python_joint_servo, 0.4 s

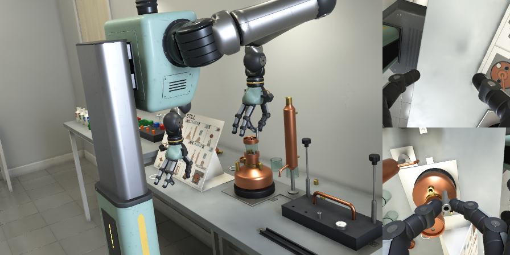R joints 105 24 -110 125 -70 6 14, 380 -81 288, -5 0 -100, -99 9 5, 6, tips 0 -13 145, 23 79 145, 0 11 146, -23 78 145. L joints 64 45 -125 132 -56 -48 -3, 203 201 72, 0 -1 -100, 98 18 -1, 65, tips 0 42 145, 23 -103 129, 0 -40 147, -23 -98 133. Torso joints 840. Base. Camera -519 -1119 674, 50 83 -26, 83 -54 -11
right.servo_j([1.833, 0.417, -1.925, 2.186, -1.228, 0.106, 0.251])
right.gripper.move(0.006)
right.move_thumb(0.000, -0.013, 0.145)
right.move_index(0.023, 0.079, 0.145)
right.move_middle(0.000, 0.011, 0.146)
right.move_ring(-0.023, 0.078, 0.145)
left.servo_j([1.121, 0.792, -2.184, 2.301, -0.972, -0.833, -0.050])
left.gripper.move(0.065)
left.move_thumb(0.000, 0.042, 0.145)
left.move_index(0.023, -0.103, 0.129)
left.move_middle(0.000, -0.040, 0.147)
left.move_ring(-0.023, -0.098, 0.133)
torso.move(0.840)
base.move(0.000, 0.000, 0.000)

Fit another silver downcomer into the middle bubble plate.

right.servo_j([1.817, 0.164, -1.894, 1.908, -1.228, 0.191, 0.149])
right.gripper.move(0.000)
right.move_thumb(0.000, -0.003, 0.141)
right.move_index(0.023, 0.078, 0.145)
right.move_middle(0.000, -0.005, 0.139)
left.servo_j([0.918, 1.244, -2.136, 2.243, -0.537, -0.802, -0.781])
left.gripper.move(0.066)
left.move_thumb(0.000, 0.043, 0.145)
left.move_middle(0.000, -0.041, 0.147)
left.move_ring(-0.023, -0.103, 0.129)
torso.move(0.839)
